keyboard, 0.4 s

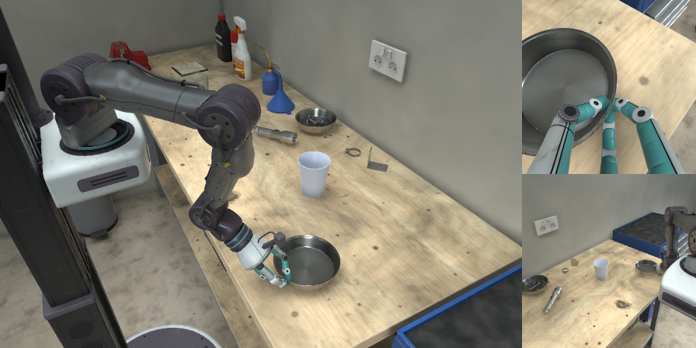R 27 683 553, 66 71 -23, -65 39 -65, 0, tips 0 -9 123, 3 1 121, -4 3 120. Camera 711, -2 58 81, 100 3 0

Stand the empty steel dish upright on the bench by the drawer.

> a1 r1 z2 thumb 0 -29 18 index 29 17 28 middle -29 16 26
